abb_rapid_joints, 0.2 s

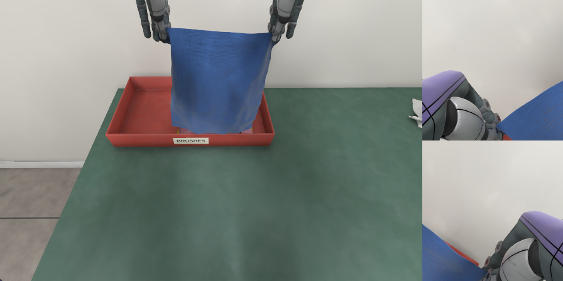R joints 164 39 -129 123 71 -58 87, 509 -121 386, 21 0 -98, 98 0 21, 0, tips 14 43 125, 22 49 125, 8 50 126, -13 47 122. L joints 147 40 -108 121 67 -75 85, 509 93 386, 21 4 -98, -98 0 -21, 0, tips 16 -47 124, 23 -54 127, 5 -43 124, -13 -47 122. Torso joints 470. Base. Head 0 54. Camera 141 0 548, 59 0 -81, 0 -100 0
T_ROB_R: MoveAbsJ [164.4,39.4,-129.3,122.6,70.9,-57.8,87.4], vmax, fine, tool0;
T_ROB_R: g_MoveTo 0.0;
T_ROB_R: Set_thumb [14.2,42.7,124.8];
T_ROB_R: Set_index [21.6,48.6,125.1];
T_ROB_R: Set_middle [8.1,50.0,125.6];
T_ROB_R: Set_ring [-12.8,47.4,121.9];
T_ROB_L: MoveAbsJ [147.3,39.7,-108.1,121.0,66.5,-75.1,85.0], vmax, fine, tool0;
T_ROB_L: g_MoveTo 0.0;
T_ROB_L: Set_thumb [16.3,-46.9,124.3];
T_ROB_L: Set_index [23.0,-53.6,126.7];
T_ROB_L: Set_middle [4.8,-42.6,123.5];
T_ROB_L: Set_ring [-12.7,-47.4,122.0];
Set_torso [469.7];
Set_base [0.0,0.0,0.0];
Set_head [0.1,54.1];

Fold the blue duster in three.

T_ROB_R: MoveAbsJ [163.0,39.7,-127.7,120.6,75.2,-58.5,83.2], vmax, fine, tool0;
T_ROB_R: g_MoveTo 0.1;
T_ROB_R: Set_thumb [20.7,82.6,101.8];
T_ROB_R: Set_index [18.0,25.0,112.5];
T_ROB_R: Set_middle [4.6,37.8,118.9];
T_ROB_R: Set_ring [-12.7,47.3,121.9];
T_ROB_L: MoveAbsJ [147.8,37.6,-108.4,118.6,70.5,-77.0,82.4], vmax, fine, tool0;
T_ROB_L: Set_thumb [20.4,-83.9,102.6];
T_ROB_L: Set_index [17.7,-24.7,112.6];
T_ROB_L: Set_middle [5.5,-34.9,118.4];
Set_torso [470.7];
Set_head [-0.1,54.1];
